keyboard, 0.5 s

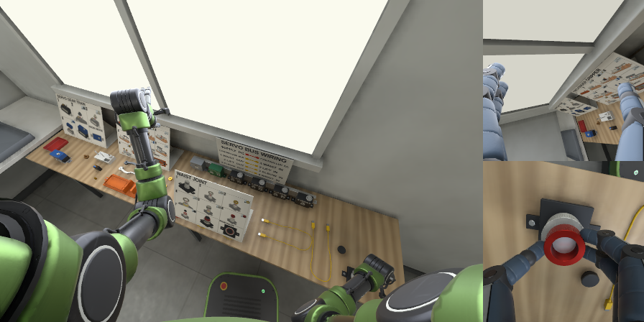R 546 979 70, -2 100 0, -99 -1 11, 37, tips 0 -27 145, 12 27 146, -12 27 147. L -371 497 632, -22 41 89, 10 91 -39, 126, tips 0 75 145, 12 -74 147, -12 -74 147. Base. Camera 1781, 0 81 59, 100 0 0

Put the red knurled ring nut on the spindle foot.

R> a1 s1 e56 x15
